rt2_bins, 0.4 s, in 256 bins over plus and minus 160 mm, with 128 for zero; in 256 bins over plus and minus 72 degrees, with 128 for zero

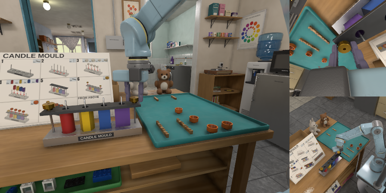R 399 237 115, 0 0 -100, 46 89 0, 30. Base. Camera -26 321 232, 94 -23 -25, -24 -97 -1

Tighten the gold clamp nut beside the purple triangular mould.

0 124 134 128 128 128 63 179 128 128 128
